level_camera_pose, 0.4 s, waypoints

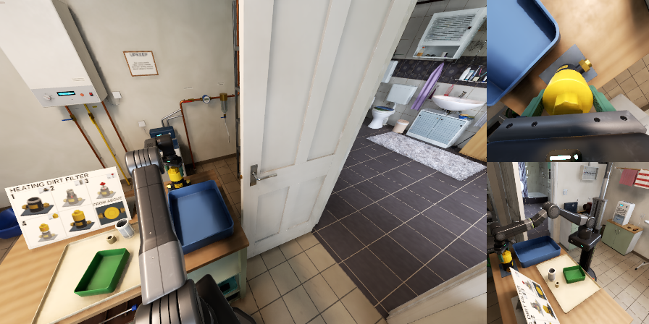R -425 649 788, 0 100 0, -98 0 21, 80. Base. Camera 779, 0 58 81, 100 0 0
R394662447500600500402500521080 B500500500

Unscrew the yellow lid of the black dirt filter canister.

R394661447500600500421500439066
